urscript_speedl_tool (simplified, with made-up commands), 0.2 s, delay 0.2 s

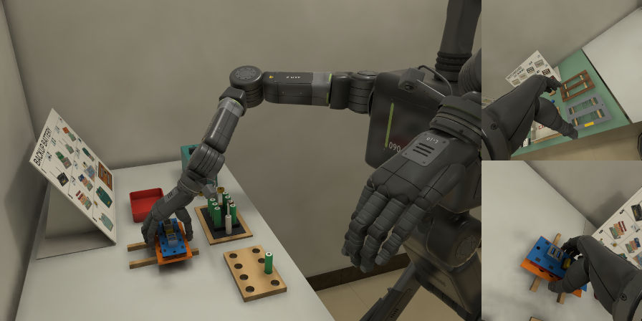R -178 588 796, 1 100 0, -95 1 -31, 74, tips 16 3 125, 21 92 125, 4 93 126, -12 93 122, -28 89 109. L 183 288 394, 0 100 0, 91 0 42, 96, tips 15 12 123, 21 -106 124, 4 -106 125, -13 -107 122, -28 -104 102. Base. Camera 627, 0 42 91, 100 0 0

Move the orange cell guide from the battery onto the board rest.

right: speedl(in_tool([0.000, 0.001, 0.010, 0.00, 0.00, 0.00]), a=5)
right: rq_move(96)
right: set_thumb([0.000, 0.000, 0.000])
right: set_index([0.000, 0.000, 0.000])
right: set_middle([0.000, 0.000, 0.000])
right: set_ring([0.000, 0.000, 0.000])
right: set_little([0.000, 0.000, 0.000])
left: speedl(in_tool([-0.002, 0.001, 0.000, 0.00, 0.00, 0.00]), a=5)
left: rq_move(0)
left: set_thumb([0.000, 0.000, 0.000])
left: set_index([0.000, 0.000, 0.000])
left: set_middle([0.000, 0.000, 0.000])
left: set_ring([0.000, 0.000, 0.000])
left: set_little([0.000, 0.000, 0.000])
set_base([0.000, 0.000, 0.00])
